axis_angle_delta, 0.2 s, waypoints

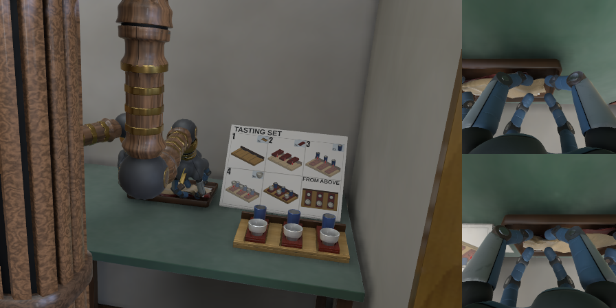R 646 -211 46, 50 0 -87, 60 72 35, 41, tips 0 -30 179, 30 0 179, 0 30 179, -30 0 179. L 645 -23 46, 50 0 -87, -62 69 -36, 40, tips 0 30 179, 30 0 179, 0 -30 179, -30 0 179. Base. Camera -776 -558 617, 95 14 -28, 17 -98 6

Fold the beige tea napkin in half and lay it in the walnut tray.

right position: -0.1 -0.1 0.4; rotation: -0.80 0.60 0.00 0.5; gripper: 4.7; thumb: 0.0 -0.5 0.0; index: 0.6 0.0 0.0; middle: 0.0 0.5 0.0; ring: -0.5 0.0 0.0
left position: -0.1 0.0 0.4; rotation: -0.57 0.42 0.71 0.7; gripper: 4.8; thumb: 0.0 0.6 0.0; index: 0.5 0.0 0.0; middle: 0.0 -0.6 0.0; ring: -0.6 0.0 0.0
base: 0.0 0.0 0.0
